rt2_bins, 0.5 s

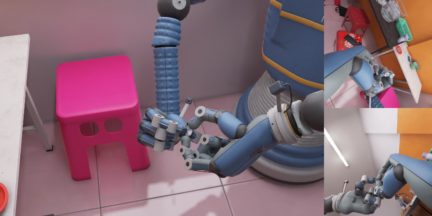R 831 -149 871, 27 81 52, 57 -57 59, 0, tips 29 62 176, 33 87 179, 11 70 108, -18 66 96. L 827 -151 870, -13 -93 -33, -81 -10 58, 7, tips 30 -50 176, 33 -95 179, 11 -71 108, -18 -66 97. Camera 1289 95 1573, -53 -37 -76, -56 83 -1

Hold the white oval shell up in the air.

0 128 128 128 128 128 128 255 128 128 128 128 128 128 128 128 128 128 128 128 128 128 128 128 128 128 250 128 128 128 128 128 128 128 128 128 128 128 128
